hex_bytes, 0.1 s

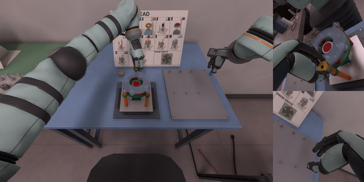R 285 306 316, 0 100 0, 35 0 94, 23, tips 13 22 105, 20 57 105, 5 57 105. L -2 354 380, 1 100 0, -40 1 92, 18, tips 12 -23 105, 21 -54 105, 6 -54 105. Base. Head 0 48. Camera 509, 0 82 58, 100 0 0

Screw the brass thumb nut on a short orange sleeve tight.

7FF7FB7FD800800800B7D800800800800800800800800800800800800800802809C737F282D8078057DD8058007DF807800800800800800
